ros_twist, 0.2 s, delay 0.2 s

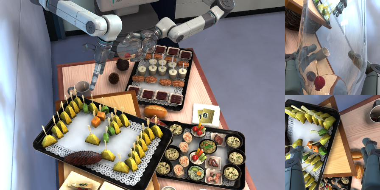R 673 -341 319, 17 -36 -92, -87 38 -31, 126, tips 0 -75 146, 12 74 147, -12 74 147. L 473 -134 245, 32 -94 -14, -57 -31 76, 74, tips 0 46 144, 12 -44 146, -12 -45 146. Camera 1721 -518 1354, -64 23 -74, 34 94 1

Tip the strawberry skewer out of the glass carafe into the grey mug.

right_twist: {linear: {x: -0.001, y: -0.002, z: 0.000}, angular: {x: 0.00, y: 0.00, z: 0.00}}
right_gripper: {position: 0.126}
right_thumb: {thumb_x: 0.000, thumb_y: 0.000, thumb_z: 0.000}
right_index: {index_x: 0.000, index_y: 0.000, index_z: 0.000}
right_middle: {middle_x: 0.000, middle_y: 0.000, middle_z: 0.000}
left_twist: {linear: {x: -0.118, y: -0.205, z: -0.016}, angular: {x: -0.28, y: 0.46, z: -0.27}}
left_gripper: {position: 0.059}
left_thumb: {thumb_x: 0.000, thumb_y: 0.000, thumb_z: 0.000}
left_index: {index_x: 0.000, index_y: 0.000, index_z: 0.000}
left_middle: {middle_x: 0.000, middle_y: 0.000, middle_z: 0.000}
